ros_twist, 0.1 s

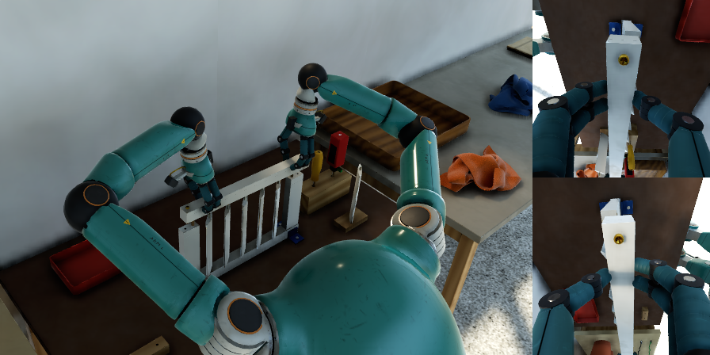R 506 -235 1044, 0 18 -98, -100 -8 -1, 22, tips 0 -19 145, 12 20 146, -12 20 146. L 482 48 1046, 3 -18 -98, 100 9 1, 22, tips 0 19 145, 12 -20 146, -12 -20 146. Base. Camera -460 610 1935, 63 -50 -60, -59 -81 6

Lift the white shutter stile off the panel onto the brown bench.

right_twist: {linear: {x: -0.203, y: -0.015, z: -0.021}, angular: {x: 0.00, y: 0.00, z: 0.00}}
right_gripper: {position: 0.007}
right_thumb: {thumb_x: 0.000, thumb_y: 0.000, thumb_z: 0.000}
right_index: {index_x: 0.000, index_y: 0.000, index_z: 0.000}
right_middle: {middle_x: 0.000, middle_y: 0.000, middle_z: 0.000}
left_twist: {linear: {x: -0.202, y: -0.016, z: -0.026}, angular: {x: 0.00, y: 0.00, z: 0.00}}
left_gripper: {position: 0.007}
left_thumb: {thumb_x: 0.000, thumb_y: 0.000, thumb_z: 0.000}
left_index: {index_x: 0.000, index_y: 0.000, index_z: 0.000}
left_middle: {middle_x: 0.000, middle_y: 0.000, middle_z: 0.000}
cmd_vel: {linear: {x: 0.000, y: 0.000}, angular: {z: 0.00}}
